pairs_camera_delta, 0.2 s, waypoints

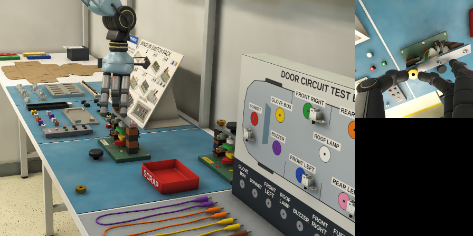R -193 -39 1642, -4 98 19, 0 19 -98, 19, tips 0 -23 158, 30 95 176, 0 19 161, -30 96 176. Base. Camera 564, 4 -96 -28

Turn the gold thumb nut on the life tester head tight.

position x=+0 y=+2 z=+0 rotation rx=-0.2 ry=+0.2 rz=+0.1 grip=+2 thumb thumb_x=+0 thumb_y=-1 thumb_z=+0 index index_x=+0 index_y=+0 index_z=+0 middle middle_x=+0 middle_y=+1 middle_z=+0 ring ring_x=+0 ring_y=+0 ring_z=-1 | base forward=+0 left=+0 turn_left=+0.0
